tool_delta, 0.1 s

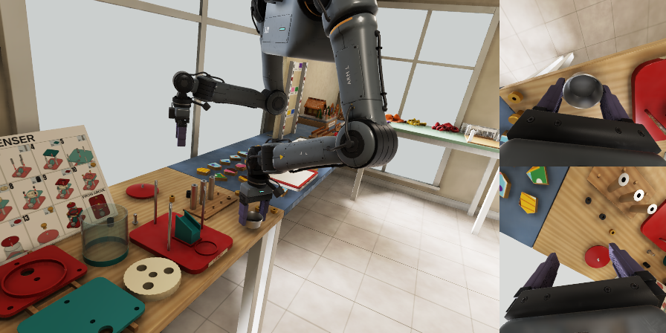R -218 346 1136, 0 100 0, 26 0 -97, 94. L 72 506 888, 0 100 0, -84 0 -54, 66. Base. Camera 550, 4 35 94, 99 -12 0

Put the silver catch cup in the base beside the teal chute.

R500500500 L545526490500500494489 B500500500
